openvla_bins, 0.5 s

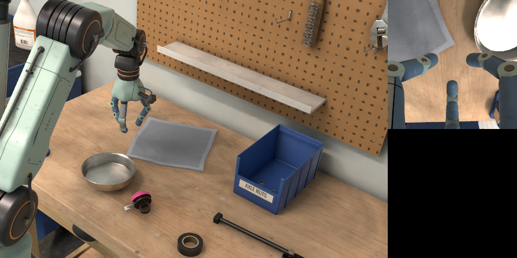R -191 -18 1473, -8 85 53, -93 12 -34, 45, tips 0 -31 146, 26 15 146, -26 15 146. Camera 1786, 8 -84 -53

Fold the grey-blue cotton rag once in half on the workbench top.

133 168 154 134 76 97 82 128 128 128 128 128 128 128 128 128
